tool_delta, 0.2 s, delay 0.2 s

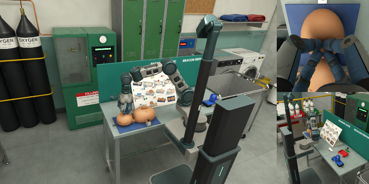R -61 728 1046, 0 100 0, 37 0 93, 9, tips 0 -14 157, 14 0 157, 0 14 157, -14 0 157. Base. Camera 836, 2 47 88, 100 -5 0

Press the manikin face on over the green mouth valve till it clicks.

R500500511500500500491t500518490i471500481m500470480r529500481 B500500500
